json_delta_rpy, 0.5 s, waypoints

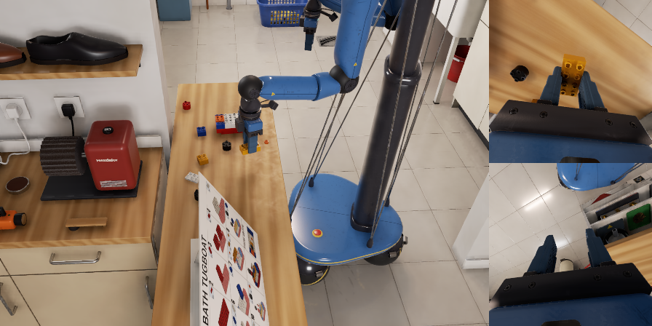R 237 -218 157, 0 0 -100, 0 100 0, 50. L 350 390 80, 0 1 -100, -56 83 1, 31. Base. Camera 100 1519 1034, 17 -73 -67, -97 -23 0

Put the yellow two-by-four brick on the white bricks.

{"right": {"position": {"x": 0.0, "y": 0.1, "z": 0.0}}, "left": {"position": {"x": 86.5, "y": -146.8, "z": 14.9}, "rotation": {"roll": -0.5, "pitch": -0.2, "yaw": -11.5}, "grip": 0.00}, "base": {"forward": 0.0, "left": 0.1, "turn_left": 0.0}}
